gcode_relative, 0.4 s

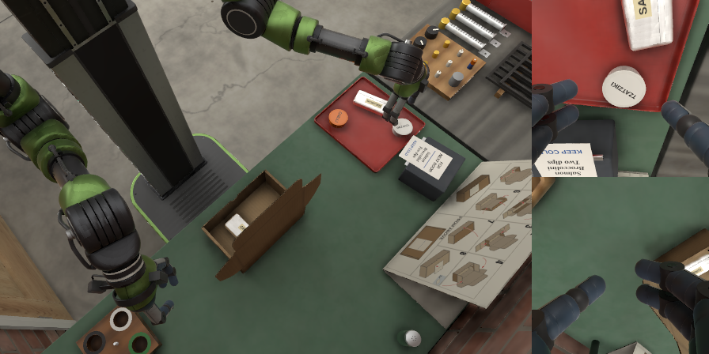R 502 -241 248, 14 7 -99, -82 57 -7, 24, tips 0 -21 145, 12 20 146, -12 20 146. L 525 490 95, 14 -1 -99, -1 100 -1, 68, tips 0 43 145, 12 -43 146, -12 -42 147. Base. Camera 702 -137 989, -30 24 -92, 69 72 -4

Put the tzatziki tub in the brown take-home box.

T1 G91 G1 X-0.3 Y-0.3 Z0.1 A0.0 B0.0 C0.0 S24.4
T2 G91 G1 X-0.3 Y0.6 Z0.2 A0.0 B0.0 C0.0 S68.8
